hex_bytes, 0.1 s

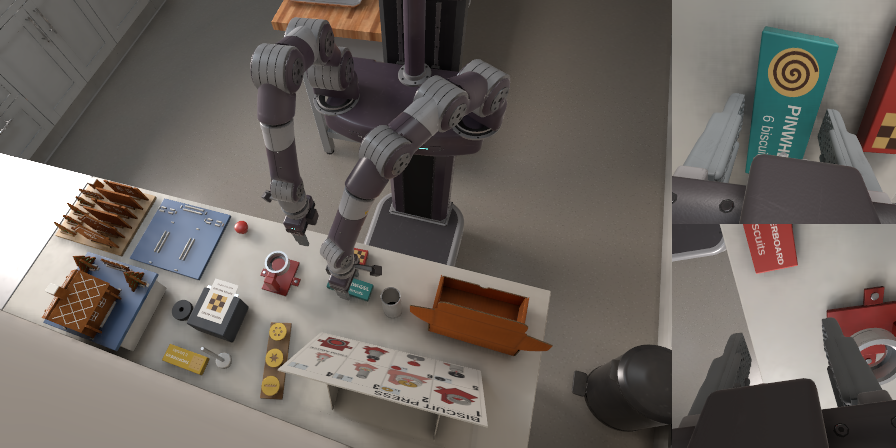R -249 1075 573, 0 100 0, -29 0 -96, 59. L -148 1177 449, 0 100 0, 38 0 93, 61. Base. Camera 2050, -14 87 48, 99 16 0

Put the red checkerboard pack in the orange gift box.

8008008008008008005F57FF7FD80A800800800596800800800
